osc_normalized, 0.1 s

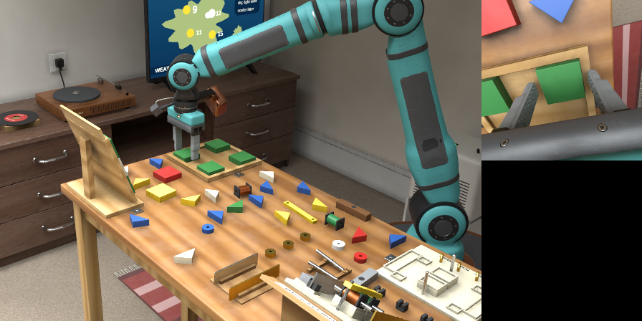R 619 -438 29, -1 0 -100, 12 -99 0, 67. Base. Camera 1343 897 702, -51 -75 -42, -83 55 3

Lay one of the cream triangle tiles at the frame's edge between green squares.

[0.052, 0.004, 0.060, 0.007, -0.022, 0.016, 0.27, 0.000, 0.000, 0.000]
